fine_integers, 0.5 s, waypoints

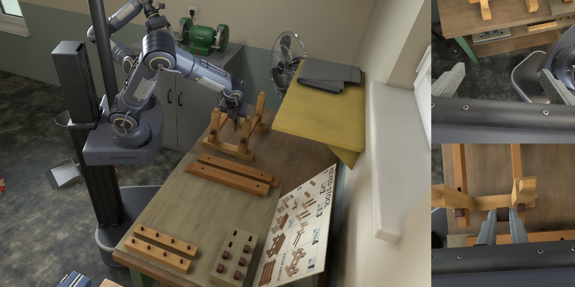R 498 -136 228, 21 41 -89, 89 -46 0, 17. L 190 382 376, 43 -43 -79, -71 -70 0, 110. Base. Camera 265 -1164 928, 11 77 -62, 99 -10 5
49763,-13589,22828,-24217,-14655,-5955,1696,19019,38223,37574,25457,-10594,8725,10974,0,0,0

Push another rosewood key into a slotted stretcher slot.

56659,-416,20783,-24194,-14634,-6024,0,19032,38268,37558,25449,-10593,8726,10974,0,1,0
